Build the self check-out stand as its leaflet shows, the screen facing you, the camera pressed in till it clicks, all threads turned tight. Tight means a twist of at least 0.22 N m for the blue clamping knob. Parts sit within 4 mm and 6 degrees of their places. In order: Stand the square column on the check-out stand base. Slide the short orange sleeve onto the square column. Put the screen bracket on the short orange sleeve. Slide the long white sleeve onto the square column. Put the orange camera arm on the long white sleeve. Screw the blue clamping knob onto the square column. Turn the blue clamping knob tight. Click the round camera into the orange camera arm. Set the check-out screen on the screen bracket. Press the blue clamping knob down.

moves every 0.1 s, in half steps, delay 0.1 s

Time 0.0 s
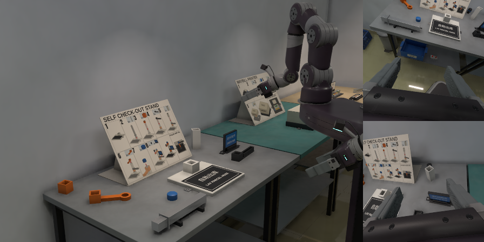C515 R568595698415547524530505595094e622501668 L596613525434558547557498582094e639511504

hold
R496504491496502499500
R489512475489506496500
R481520457481510492500
R472524441476514489500
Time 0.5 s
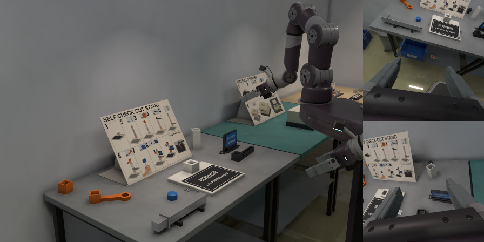C515 R566597694417551524534510594094e621501667 L596613525434558547557498582094e639511504

R470528432472516488500e458492466
R471532428470518487500e448494474 Le498500500
R471532428470516487500
R470532430470516487500
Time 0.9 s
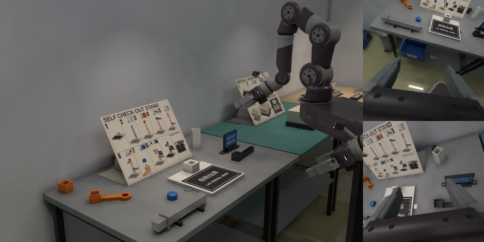C515 R559604680425563522547526585094e612500661 L596613525434558547557498582094e639511504

R470530430470516487500 L502498500
R471530428470516487500
R469530428470516487500
R469528428470516487500
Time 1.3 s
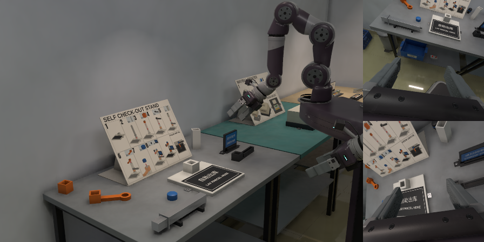C515 R552611664434574516560539570094e602500652 L596613525434558547557498582094e639511504

R469528428470516487500
R469528428470516489500
R467528427470516489500
R466528429470516487500
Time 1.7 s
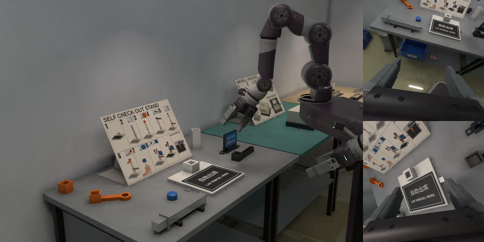C515 R545618648442582506572547552094e593503644 L596613525434558547557498582094e639511504

R466528429470516487500
R469528428470516489500
R467526427470516489500
R466526429470516489500
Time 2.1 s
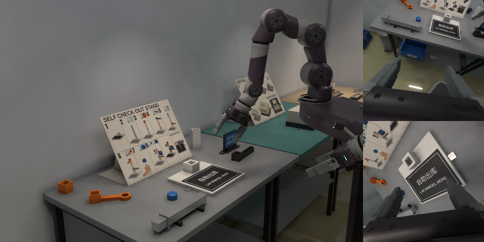C515 R538625631450587495582549531094e585507637 L596613525434559547557498582094e639511504

R465526427470518489500
R465526425470520489495
R465526423472520488500
R465524423472520488491
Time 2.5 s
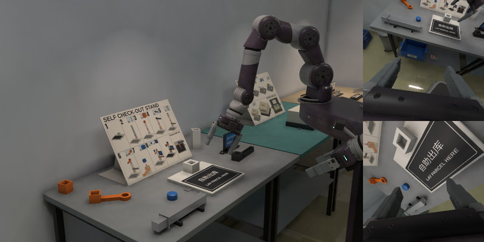C515 R530631614457588482589545508089e577513630 L596613525434559547557498582094e639511504

R464524423473522490500
R462524422473524490495
R462524420474524488500
R460522418476524489495
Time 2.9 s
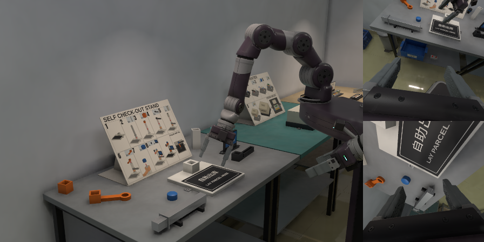C515 R522637597461588472592536484080e570521621 L596613525434558547557498582094e639511504

R460522418478526489500
R460522418478526489495
R459522417476526489500
R458522419476526489494
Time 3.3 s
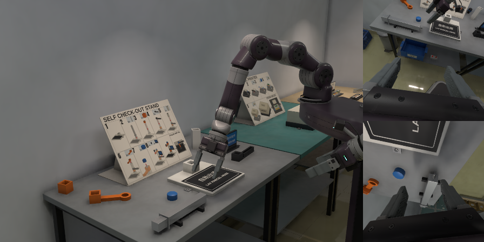C515 R514642577463586465589522461070e565530611 L596613525434558547557498582094e639511504

R460520420478526489500
R460518422478524489500
R463516433479520491500 L502498502
R470512450485516495500
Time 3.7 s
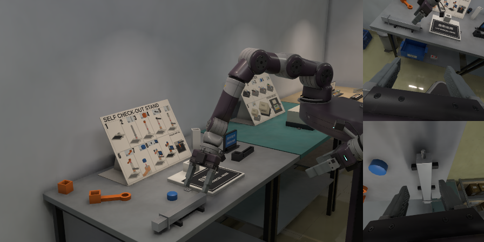C515 R506647559465584458582506442064e562541603 L596613525434558547557498582094e639511504

R479504473491510496500
R490500492494504499497
R495496503498502502497
R499498506
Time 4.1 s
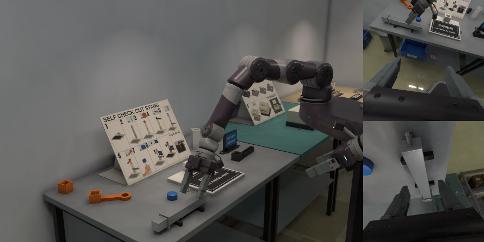C515 R502649554464582455578500437061e562548601 L596613525434558547557498582094e639510504

hold
hold
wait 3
R503496505
hold
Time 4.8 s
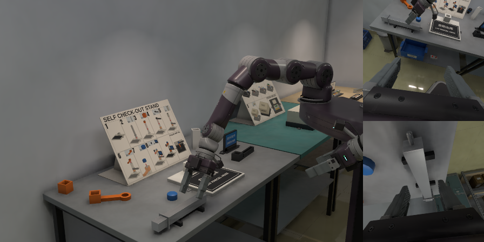C515 R502649554464582456578500437061e562548601 L596613525434558547557498582094e639511504

hold
R500500500
R493508492
R488520481
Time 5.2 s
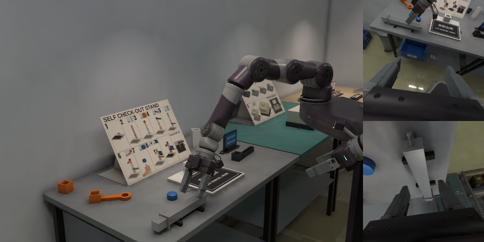C515 R502649554464582456578500437061e562548601 L596613525434558547557498582094e639511504

R481530473498500502500
R478536471
R479536475
R482532480
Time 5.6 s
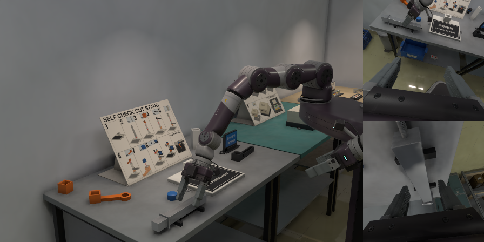C515 R498655548464582455578500437061e562559599 L596613525434558547557498582094e639510504

R485526484
R490520490
R495510495
hold
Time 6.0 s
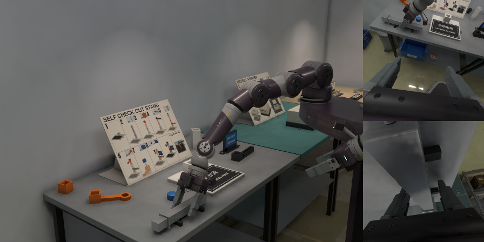C515 R495662545464582455578500437061e563572598 L596613525434558547557498582094e639510504

hold
R502498502500500500460
R502498502500500500460
R502498502498500500460
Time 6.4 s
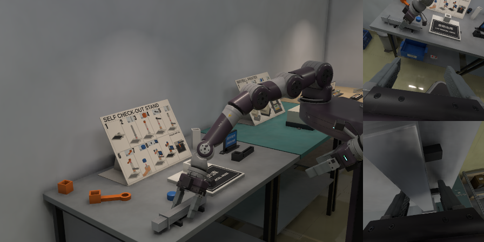C515 R495662544464582455578500437047e563573598 L596613525434558547557498582094e639511504

R503498503498500502490
R502498502500500502490
R502498502500500500490
hold
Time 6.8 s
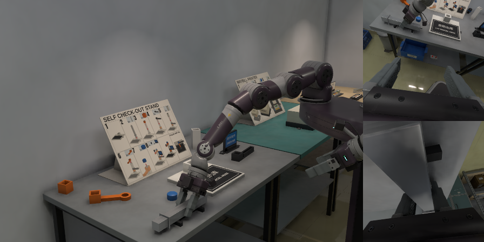C515 R495662544464582455578500437034e563573598 L596613525434558547557498582094e639511504

hold
R502498502
hold
hold
R503474503
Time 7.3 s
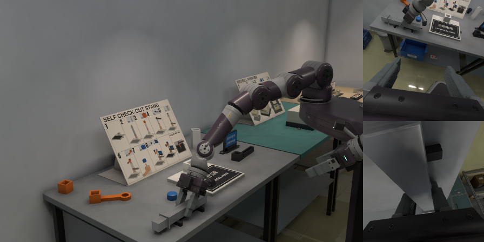C515 R495662544464581455577500437034e563573599 L596613525434558547557498582094e639511504

R503448503
R502428502
R503422505502498502500
R505428513505492507500
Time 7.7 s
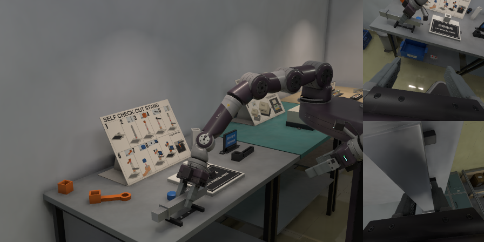C515 R495652544463581455578500437034e562563598 L596613525434558547557498582094e639511504

R511444525510484510500
R514464532513480515500
R514478538516476520500
R516484540516474520500
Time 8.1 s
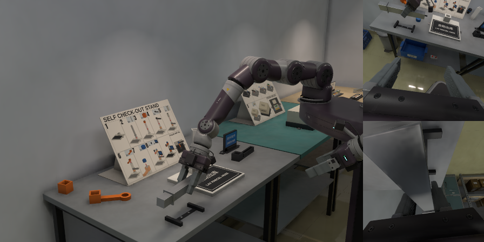C515 R497642549461581457584512447034e563548599 L596613525434558547557498582094e639511504

R516486540516474520500
R516486538518474520500
R518486539518474520500
R518484539516472520500
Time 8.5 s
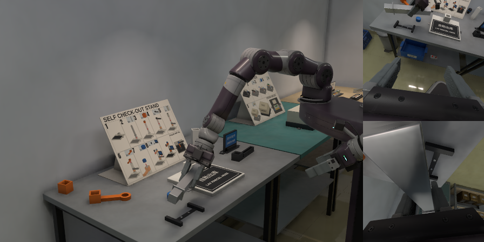C515 R499640557457580459589531468034e564541602 L596613525434558547557498582094e639511504

R518486539516472520500
R517486536516474522500
R515486534516474522500
R515484536516474520500
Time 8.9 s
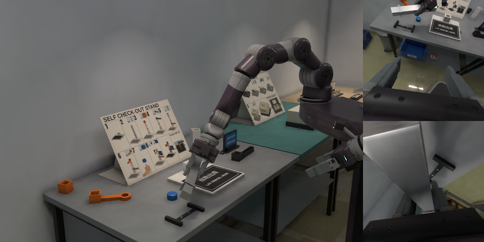C515 R503637565452578460587548490034e569539607 L596613525434558547557498582094e639511504

R515484536516474520500
R515486536516474520500
R515486534516474520500
R515484536516474522500
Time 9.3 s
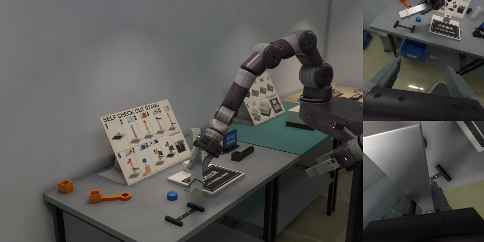C515 R506634572449576460578561514034e576538613 L596613525434558547557498582094e639511504

R515484536516474522500
R515486534516474520500
R513486534516474520500
R513486534516474520500
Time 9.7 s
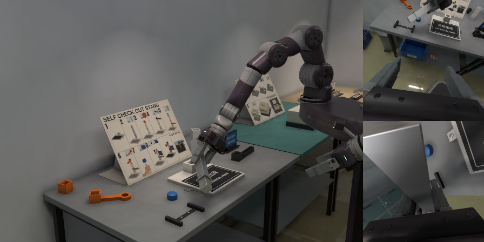C515 R509632580445573459563569537034e583538620 L596613525434558547557498582094e639511504

R514486532514476519500
R510492521510484512500
hold
hold
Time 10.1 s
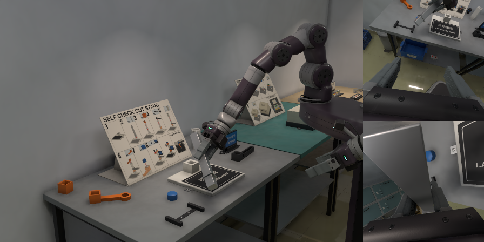C515 R511630585443570457548571552034e588538624 L596613525434558547557498582094e639511504

hold
R502496500
hold
hold
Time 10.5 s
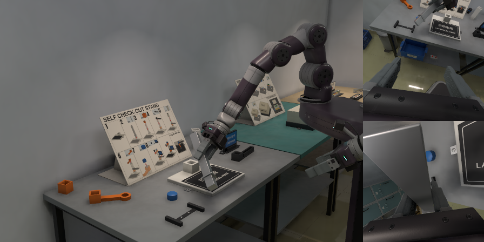C515 R511630585443570457548571552034e588538624 L596613525434558547557498582094e639511504

hold
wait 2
R500498500
hold
hold
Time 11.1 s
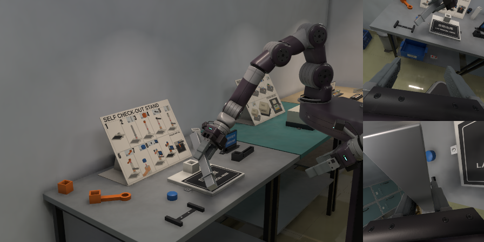C515 R511630585443570457549571551034e587538624 L596613525434558547557498582094e639511504

hold
R509492516506490510500e508496510
R514486530513478517500e508488518 Le498500502
R517484536516474520500e506482520 Le499500504
R515486536516474522500
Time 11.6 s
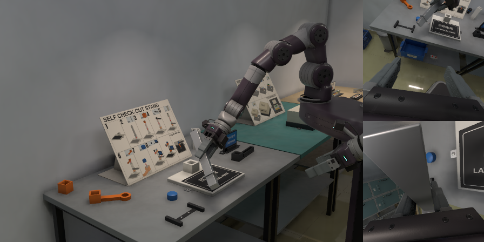C515 R512629587442569456540571559034e589536626 L596613525434558547557498582094e639511504

R515486534516474522500
R516486532516472520500
R516484532514474519500
R515486534514474519500
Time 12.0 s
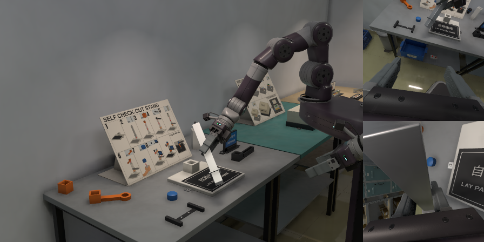C515 R515626595441565453515566573034e592534631 L596613525434558547557498582094e639511504

R515486534516474520500
R515486534516474520500
R518486532516474522500
R518486532516474522500
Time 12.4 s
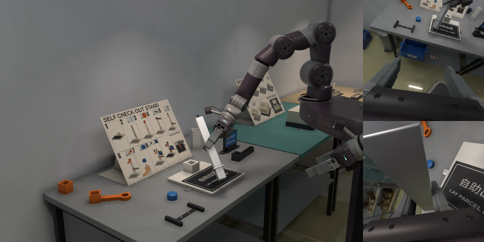C515 R519623602441563449490557582034e594532636 L596613525434558547557498582094e639511504

R516486532516474520500
R515484534514474519500
R515484534514472519500
R518486532516472520500
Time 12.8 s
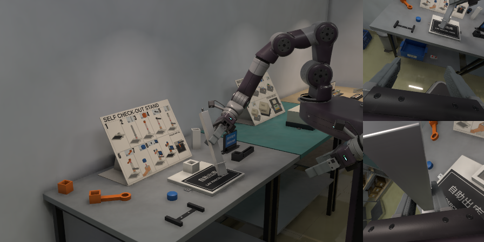C515 R522621609442560445466543583034e596530640 L596613525434558547557498582094e639511504

R518486532516474520500
R516486532516474520500
R515486534516474520500
R515486534514474519500
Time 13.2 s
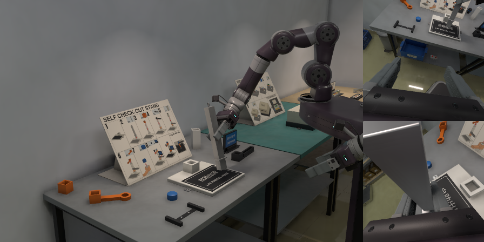C515 R525618616444559441444525579034e597528645 L596613525434558547557498582094e639511504

R516486532514474519500
R516488530514474519500
R513490525513480517500
R508490518508486512500
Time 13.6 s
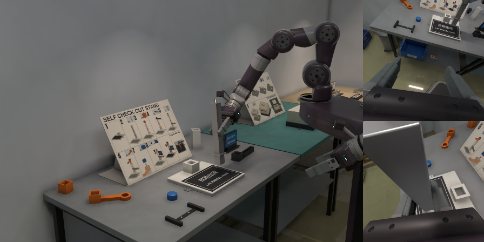C515 R529616623447557437427507568034e599527649 L596613525434558547557498582094e639511504

R506494510505492505500
hold
hold
R478496508e478502508
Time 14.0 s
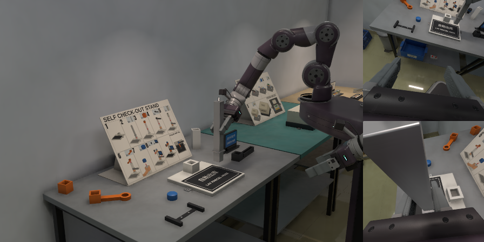C515 R530615626449558436422500563034e600527650 L596613525434558547557498582094e639511504

R454496515e454502515 Le498500500
R432498520e445508517
R421498524e445520517
R417496525e446522515
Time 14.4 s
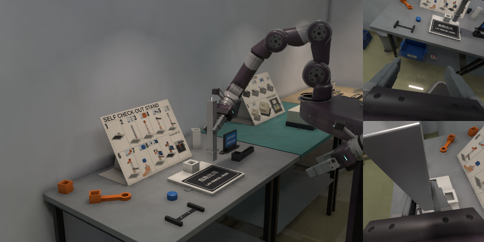C515 R521615628449558436422500562034e591528652 L596613525434558547557498582094e639511504

R421494524500502502500
R439502517
R461510512
R482516506
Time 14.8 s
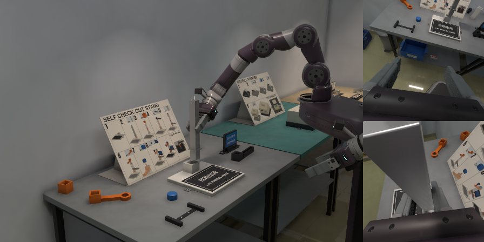C515 R505615633449557436422501562034e581533655 L596613525434559547557498582094e639511505

R497518503
R502518500
R502514500
R502508500
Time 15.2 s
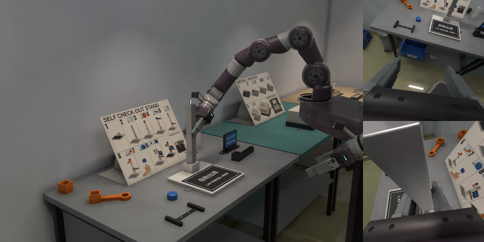C515 R502619634449557436422500563034e578537656 L596613525434558547557498582094e639511505

hold
hold
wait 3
R504496499
hold
